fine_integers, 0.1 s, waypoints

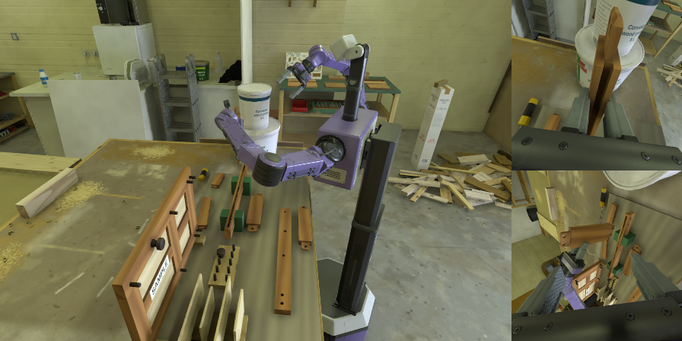R 376 -58 468, 46 59 -66, -45 -49 -75, 94. L 513 172 321, 33 -80 -51, -91 -41 5, 24. Base. Camera -210 1252 866, 43 -75 -51, -87 -50 0
37571,-5810,46791,-21658,8114,-3154,9400,51345,17243,32133,19665,-12339,10730,2358,0,0,0

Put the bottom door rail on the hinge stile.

37579,-5839,46727,-21654,8113,-3164,9400,49764,15822,30212,18727,-12068,11910,34,9,-1,-4
